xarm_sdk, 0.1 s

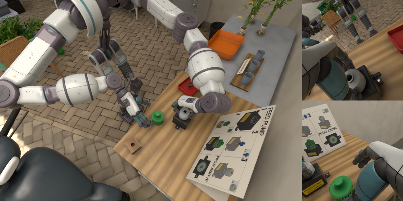R 548 -303 944, 52 43 -74, 64 -77 0, 109, tips 22 -7 153, 29 122 154, 6 122 154. L 710 -187 949, 0 2 -100, 100 -2 0, 50, tips 19 -22 153, 29 -93 155, 5 -92 154. Base. Camera 820 -619 1674, -35 45 -82, 81 58 -3
right.set_servo_cartesian([548.2, -303.0, 943.9, -180.0, -42.4, 39.8])
right.set_gripper_position(777)
right.move_thumb(21.8, -6.9, 152.8)
right.move_index(29.5, 122.1, 154.4)
right.move_middle(5.9, 122.4, 154.4)
left.set_servo_cartesian([709.7, -186.6, 948.7, 179.8, -0.9, 88.7])
left.set_gripper_position(357)
left.move_thumb(19.5, -21.9, 153.1)
left.move_index(29.2, -92.6, 154.5)
left.move_middle(5.3, -91.9, 154.2)
base.move(0.0, 0.0, 0.0)

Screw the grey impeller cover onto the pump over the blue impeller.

right.set_servo_cartesian([548.7, -302.7, 943.9, -180.0, -42.4, 39.8])
right.set_gripper_position(779)
right.move_thumb(21.8, -7.2, 152.8)
right.move_index(29.5, 122.2, 154.3)
right.move_middle(5.8, 122.8, 154.4)
left.set_servo_cartesian([709.9, -186.5, 947.1, 179.8, -1.2, 88.6])
left.set_gripper_position(248)
left.move_thumb(21.7, -53.0, 146.1)
left.move_index(28.8, -72.1, 150.2)
left.move_middle(6.4, -81.0, 151.4)
base.move(-0.1, -0.1, 0.0)
